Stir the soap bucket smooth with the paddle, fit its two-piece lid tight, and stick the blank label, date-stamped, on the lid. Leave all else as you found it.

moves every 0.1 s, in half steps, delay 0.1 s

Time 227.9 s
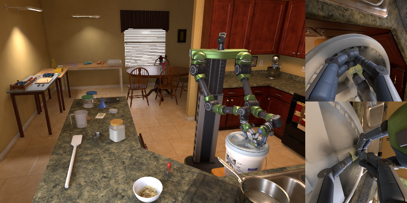C520 R694703590530562427523421443015t500481646i512514647m488513646e639672694 L697706580462587469410458492000t500504644i512495646m488497644e726667685

R495496507t500501500 Lt500499499
R495496507t500502500
R494496509m500502501 Lm500495502
R494498509t500502499m500501500 Lt500501500
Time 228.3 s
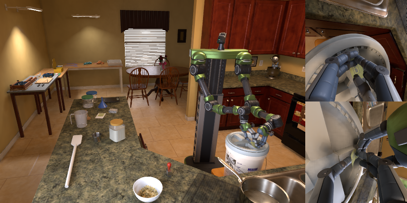C520 R693702591530562427523421443015t500482646i512514647m488515646e639672695 L697706580462587470410458492000t500505643i512496646m488498643e726667685

R494498511t500502499m500499500 Lm500494503
R495498513t500503499m500499500
R495496513t500503499
R493496514 Li500499500
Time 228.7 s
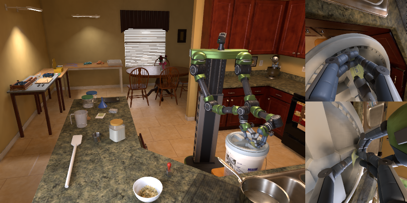C520 R693702592530562427523421443014t500483646i512514647m488515647e638673696 L697706580462587470410458492000t500506643i512496646m488498643e726667685

R493496516
R492496518t500503499 Lm500493503
R490494520
R492496518t500501500
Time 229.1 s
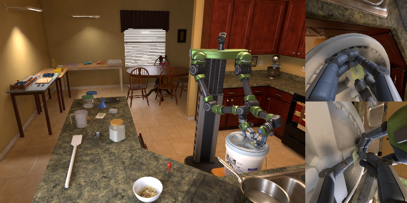C520 R692702594530562427523421443012t500485645i512514647m488515647e637674697 L697706580462587470410458492000t500506643i512495646m488498643e726667685

R493496516t500499500
R495498513
hold
hold
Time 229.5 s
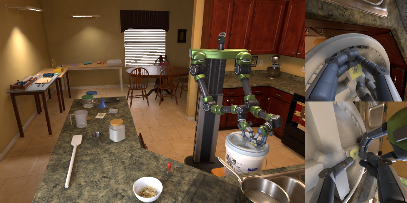C520 R691702596530562427523421443012t500485645i512514647m488515647e636675699 L697706580462587470410458492000t500506643i512495646m488498643e726667685

hold
hold
hold
hold
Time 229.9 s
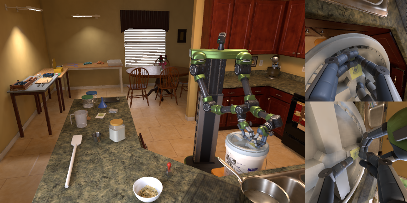C520 R691701596530562427523421443013t500484645i512514647m488515647e636676699 L697706580462587470410458492000t500506643i512495646m488498643e726667685

R498500500
hold
R500500500
hold
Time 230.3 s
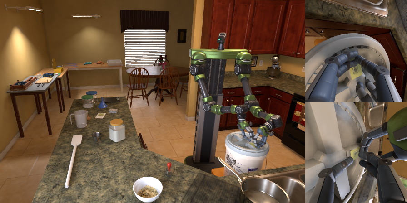C520 R691702596530562427523421443013t500484645i512514647m488515647e636676699 L697706580462587470410458492000t500506643i512495646m488498643e726667685

Lm500493503
hold
hold
R490484520 Lt500501500
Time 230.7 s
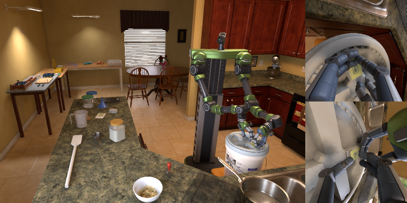C520 R691702596530562427523421443013t500484645i512514647m488515647e636676699 L697706580462587470410458492000t500506643i512495646m488498643e726667685

R482466541
R474440561 L497506505
R470422570 L494506509
R471420565 L492506518
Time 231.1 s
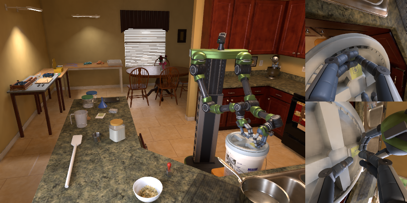C520 R689696602530562427523421443013t500484645i512514647m488515647e635678702 L697706580462587470410458492000t500506643i512495646m488498643e726667685

R477432554 L489506525
R483454536 L486506531
L485506536
L485506536
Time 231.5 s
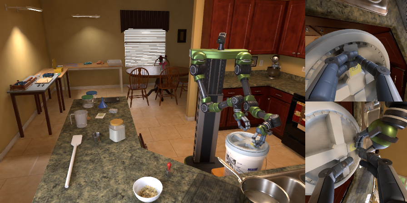C520 R686686610530562427523421443013t500484645i512514647m488515647e634680705 L696706583462587469410458492000t500506643i512495646m488498643e725669687

L485506536t500499500
L486506531
L487506527
hold
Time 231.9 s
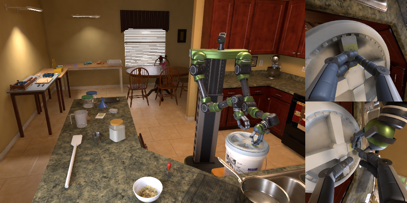C520 R685685611530562427523421443013t500484645i512514647m488515647e634680705 L694706587462587469410458492000t500506643i512495646m488497643e724673692

hold
L500506498
L503506487m500494503
L509506476
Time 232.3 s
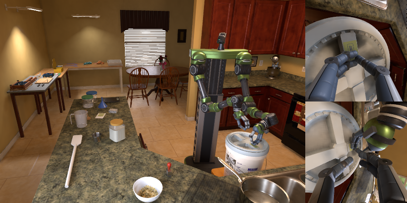C520 R685685611530562427523421443013t500484645i512514647m488515647e634680705 L693706589462587470410458492000t500506643i512495646m488498642e724674693

L513506465
L516506460
L518504459
L517504464m500493504
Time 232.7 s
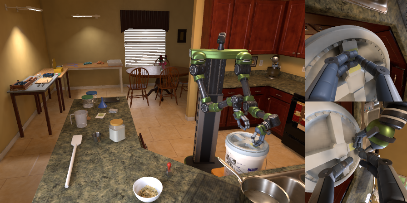C520 R685685611530562427523421443013t500484645i512514647m488515647e634680705 L696706582462587470410458492000t500506643i512495646m488498642e725669687

L516504468
L511504475
L508504482
L504504489
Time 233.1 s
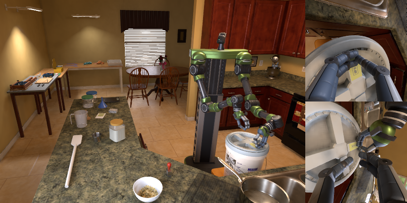C520 R685685611530562427523421443013t500484645i512514647m488515647e634680705 L697706578462587470410458492000t500506644i512495646m488498643e726665683

hold
hold
Lt500500501
Lt500500501
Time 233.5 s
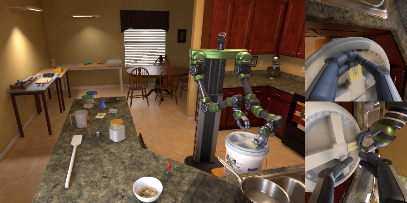C520 R685685611530562427523421443013t500484645i512514647m488515647e634680705 L698706578462588470410458492000t500506644i512495646m488499643e726664682

Lt500500499m500492504
Lt500500499
R496500501500502498500t500496500i500504500m500504500 L501500496
R482502504502510489500t500488500i500513500m500512500 L501484496t500510502i500491502m500483505
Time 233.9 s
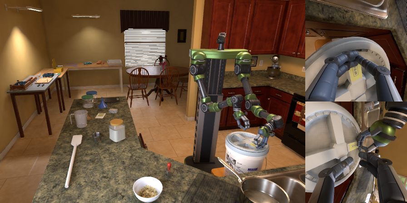C520 R685685611530562427523421443013t500484645i512514647m488515647e634680705 L698706578462588470410458492000t500507644i512495646m488499642e726664682

R460508506504522479500t500480500i500521500m500520500 L502464498t500528503i500480502m500469506
R431512510507536466500t500476500i500525500m500525500 L508434507t500538501i500466501m500463505
R405514516511548453500t500482500 L515416523495500497500t500531499i500473500m500463501
R384512522514560442500 L529416559493500495500t500517499i500479499
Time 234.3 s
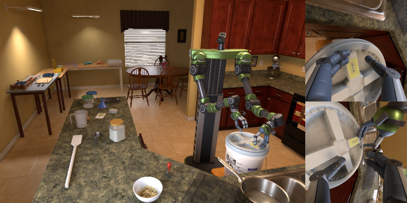C520 R677687611527560424501421438062t500460646i512539647m488539647e628683710 L699699578462588470409458492058t500541646i512468647m488465648e727665682

R371506527515566436500 L542424593488500490500t500505500m500489499
R363498529517570433500 L553436618483498485500m500498499
R359490529516572431500 L561442628476496481500t500499500m500501500
R359480529516572431500 L564446630468496474500
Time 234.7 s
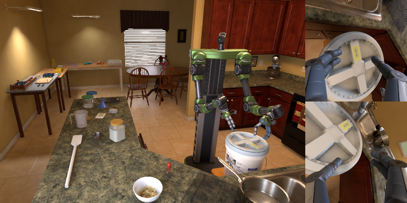C520 R658688615520558421458433439069t500456646i512543647m488543647e619687718 L705688591467587463407463494073t500546646i512458647m488455647e728672691

R359470529516572431500 L564448632463494471500t500499500m500501500
R357460530516572431500 L562448630458494466500t500499500m500501500
R357450532517572433500 L561450628455494462500
R364444533515568436500 L555454617455494460500t500499500m500502500
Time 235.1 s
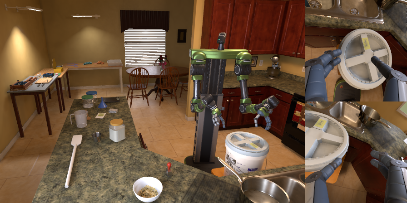C520 R635683619511560420416462460069t500456646i512543647m488543647e611690728 L716680610483581444403477497072t500545646i512458647m488456647e728684711

R376444532512562442500 L550460604458494464500
R397450526511550453500 L540468584465494469500m500501500
R423460520509538465500 L530476563473496477500
R451474512506524478500 L518484539483498485500
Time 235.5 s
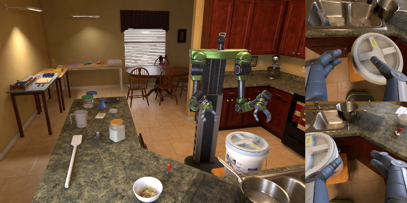C520 R616674624504563423401493489069t500456646i512543647m488543647e608691732 L724673626499568427400495497070t500545646i512458647m488457647e725690730

L510492520490498492500
hold
hold
hold
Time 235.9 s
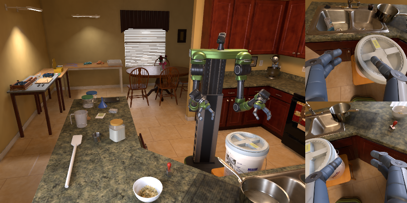C520 R611672625503564424400500497069t500456646i512543647m488543647e607691732 L726672629503564423400500496070t500545646i512458647m488457647e723691737

hold
hold
R501500504 L500500502
L502500500
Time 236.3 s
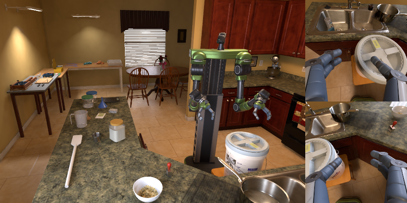C520 R611672625503564423400500497069t500456646i512543647m488543647e607691732 L726672629503564423400500496070t500545646i512458647m488457647e723691737

hold
hold
L500500502
hold
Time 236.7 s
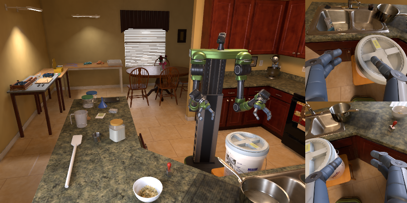C520 R612672625503564423400500497069t500456646i512543647m488543647e607691733 L726672629503564423400500496070t500545646i512458647m488457647e723691737

hold
hold
R500498502
hold
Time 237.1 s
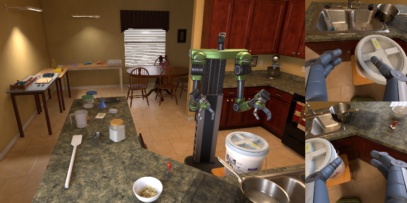C520 R611672625503564423400500497069t500456646i512543647m488543647e607691733 L726672629503564423400500496070t500545646i512458647m488457647e723691737

hold
hold
hold
hold
